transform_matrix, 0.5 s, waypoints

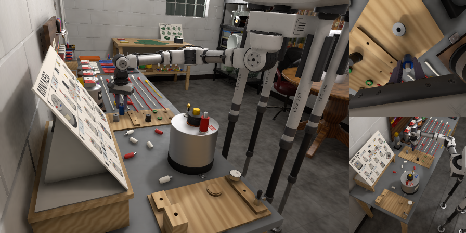R 662 -443 53, 1 -1 -100, 71 -70 1, 27. Base. Camera 1104 533 518, -57 -70 -43, -80 60 7
matrix: 0.705 0.709 0.011 0.662 0.709 -0.705 -0.007 -0.443 0.002 0.013 -1.000 0.053; gripper: 0.027
base: 0.000 0.000 0.000

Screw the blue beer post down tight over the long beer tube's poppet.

matrix: 0.654 0.756 0.011 0.660 0.756 -0.654 -0.005 -0.431 0.003 0.012 -1.000 0.077; gripper: 0.020
